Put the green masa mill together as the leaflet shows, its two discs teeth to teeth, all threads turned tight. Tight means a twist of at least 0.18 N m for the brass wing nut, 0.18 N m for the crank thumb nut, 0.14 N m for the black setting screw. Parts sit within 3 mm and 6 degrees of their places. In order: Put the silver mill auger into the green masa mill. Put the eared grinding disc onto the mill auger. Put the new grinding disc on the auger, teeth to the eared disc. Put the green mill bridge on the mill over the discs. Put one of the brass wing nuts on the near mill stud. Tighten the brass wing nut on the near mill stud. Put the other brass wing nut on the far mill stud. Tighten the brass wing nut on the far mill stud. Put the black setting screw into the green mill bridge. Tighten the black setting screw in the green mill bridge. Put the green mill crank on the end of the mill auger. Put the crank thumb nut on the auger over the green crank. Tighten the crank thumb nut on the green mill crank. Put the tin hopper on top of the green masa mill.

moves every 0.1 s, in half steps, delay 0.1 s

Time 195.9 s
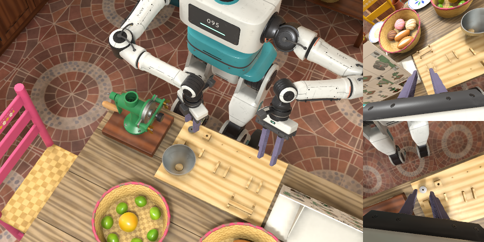C561 R503903470500600500555500416041e443837514 L565877422487587453430526566040e647827469

R498542502
R500540502
R500534500
R500524498
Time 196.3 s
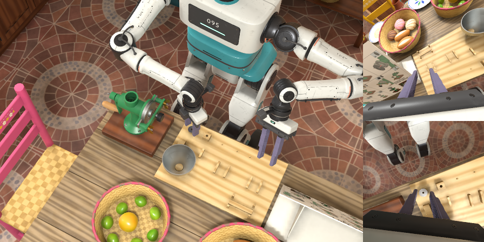C561 R503911470500600500555500416041e443842515 L565877422487587453430526566040e647827469

R500516500
hold
hold
R500500500500500500460
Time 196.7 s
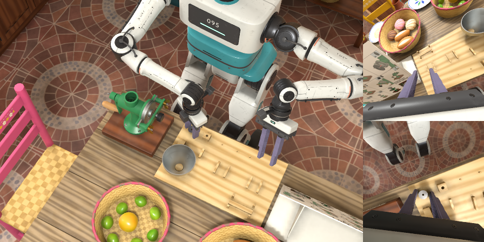C561 R503915470500600500555500416041e443843515 L565877422487587453430526566040e647827469

R500500500500500500460
R500500500500500500460
hold
R500500500500500500466
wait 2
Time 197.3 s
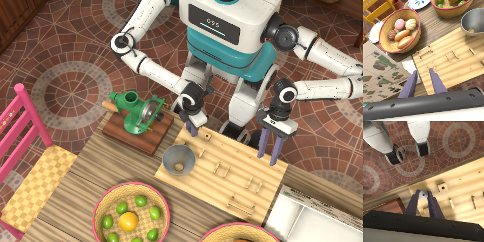C561 R503915470500600500555500416027e443843515 L565877422487587453430526566040e647827469

hold
R500490500
R498478502
R494458510
R489442524500502496500
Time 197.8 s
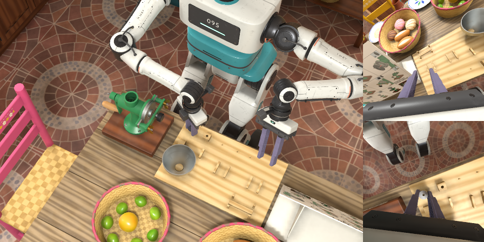C561 R503912471500600500555500416027e443842515 L565877422487587453430526566040e647827469

R480430541496506492500
R469426557496506490500
R465424565496506490500
R465426569498508490500
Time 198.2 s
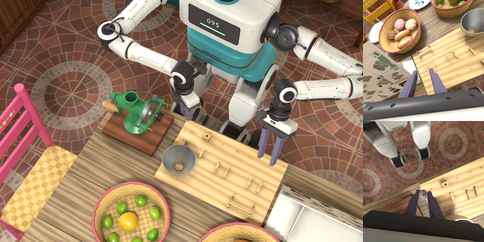C561 R498896480506600496552493415027e432836522 L565877422487587453430526566040e647827469

R463428568497508488500
R459432566497510484500
R445442556495514476500
R432456545492520466500
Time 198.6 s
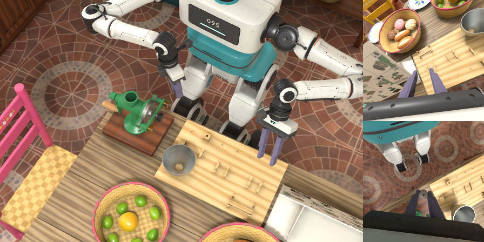C561 R489881495517598491544484412027e418832538 L565877422487587453430526566040e647827469

R420470536490524456500
R413478528490528448500
R409480526492528446500
R407478526492526446500
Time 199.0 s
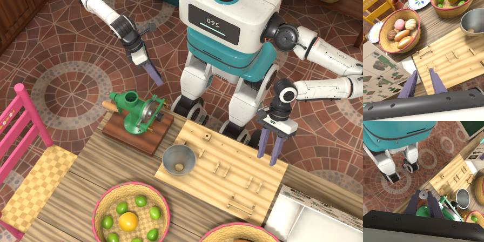C561 R471874502547586478518467407027e406837576 L565877422487587453430526567040e647827469

R405478524494524444500
R403480520496524444500
R406488506498520446500
R410500490498516448500
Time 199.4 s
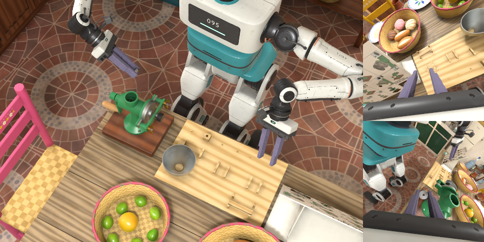C561 R450869507573559464485463408027e410836604 L565877422487587453430526566040e647827469

R413514470500512452500
R416524456502508454500e489552425
R424526453504506458500e492554408
R430524455504506462500e498552402
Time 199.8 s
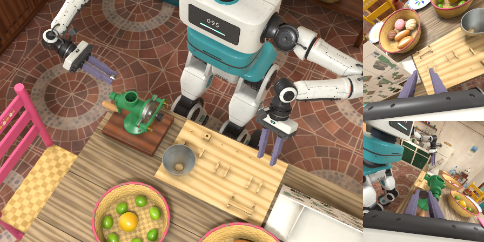C561 R430873500586529457465473411027e409844596 L565877422487587453430526566040e647827469

R448520464501504468500e504542410
R465514472501500478500
R483506483503500488500
R496502492
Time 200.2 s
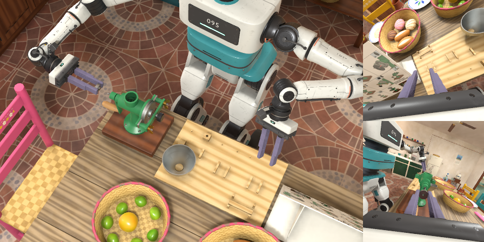C561 R418876493589511455457482411027e410853578 L565877422487587453430526566040e647827469

R502500498
hold
hold
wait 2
R510500494496498494500
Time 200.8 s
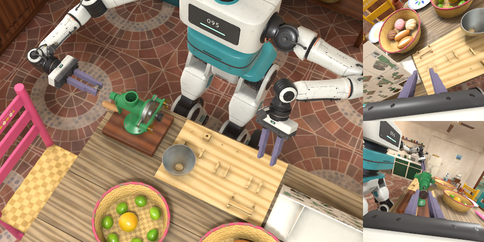C561 R418877493589511455457483411027e410853575 L565877422487587453430526566040e647827469

R518498491492498490500
R525500487493500488500
R527500485493500488500
R523498489
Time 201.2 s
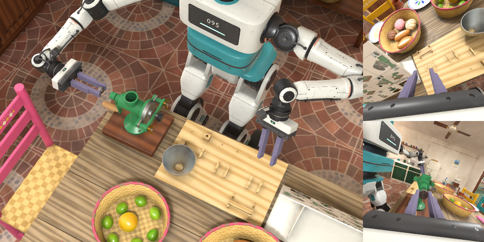C561 R423877491590502456457482412027e411856574 L565877422487587453430526566040e647827469

R514498493
hold
hold
R500502500
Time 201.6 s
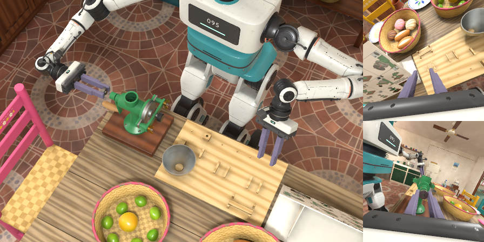C561 R425876489590500456457481412027e412858575 L565877422487587453430526566040e647827469

hold
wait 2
R502500498
R504498496500502498500
R504500498
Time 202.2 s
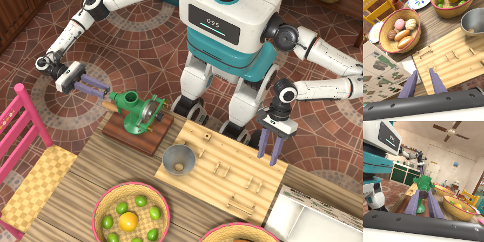C561 R425876489590500456456482412027e412858575 L565877422487587453430526566040e647827469

hold
R500500500
R500498498
hold
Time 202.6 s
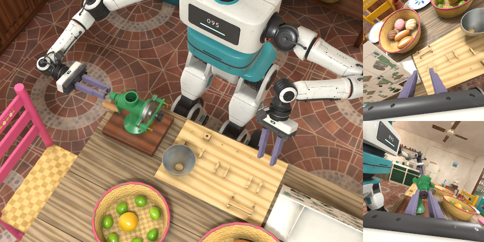C561 R426877489589499455455482412027e412858576 L565877422487587453430526566040e647827469

hold
R502498500
hold
R502502502
R502502500
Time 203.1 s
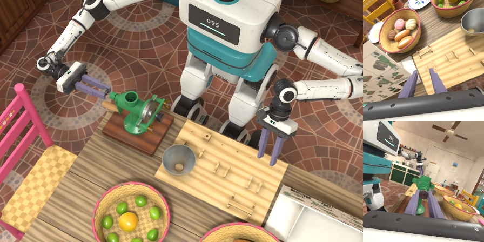C561 R426876489589499455456482412027e412858576 L565877422487587453430526566040e647827469

hold
R500500496
R500498498
hold
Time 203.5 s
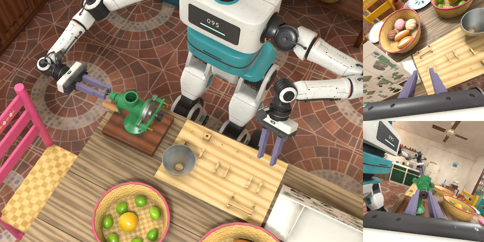C561 R426876488589499455456482412027e412858575 L565877422487587453430526566040e647827469

hold
R502500500
R504500498
R504500498
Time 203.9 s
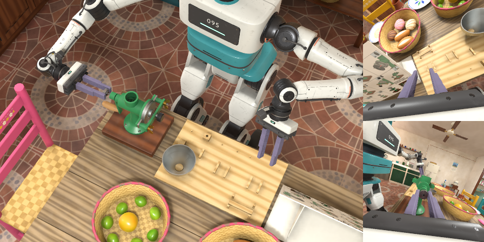C561 R427876488589499455456482412027e412858576 L565877422487587453430526566040e647827469

R504500498
hold
hold
hold
R504500498
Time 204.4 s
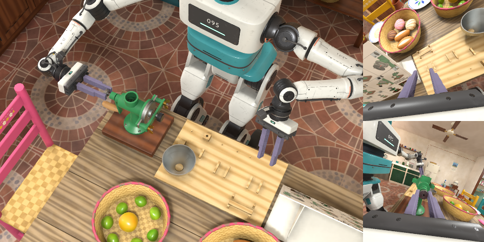C561 R427876488589499455456482412027e412858576 L565877422487587453430526566040e647827469

R508500496
R510500494
R508500494
hold
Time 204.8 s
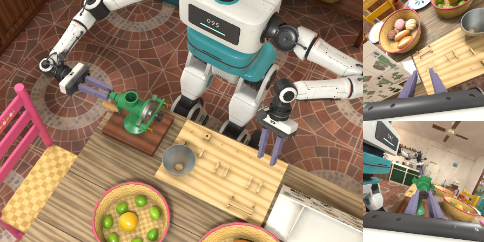C561 R429876487589499455456482412027e412858576 L565877422487587453430526566040e647827469

hold
hold
R504498498541500480500
R504498498582500458500
R502500498596498450500
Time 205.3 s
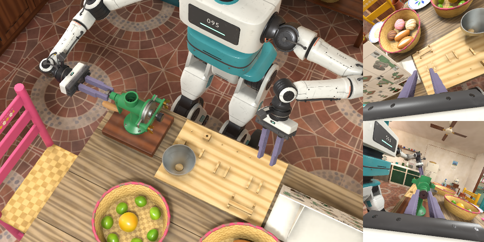C561 R429876487589499455455495411027e412858577 L565877422487587453430526566040e647827469

R502500498598498450500e492480496
R502500498598500450500
R502500500598500450500
R502500500598498448500
